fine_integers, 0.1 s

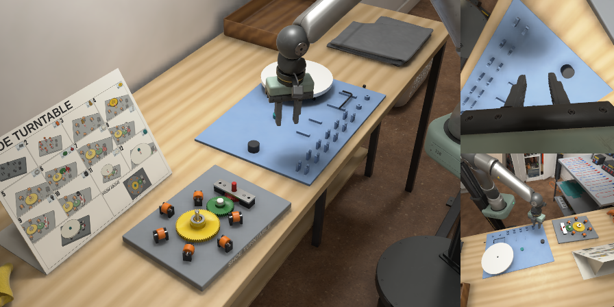R 500 -220 126, -1 -5 -100, 95 -32 0, 35. Base. Camera 1254 827 1003, -39 -69 -61, -87 50 -1
49979,-21982,12614,25237,18124,-647,3463,0,0,0

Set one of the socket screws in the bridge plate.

45669,-23826,12614,26746,16032,-749,3463,-11,-4,1
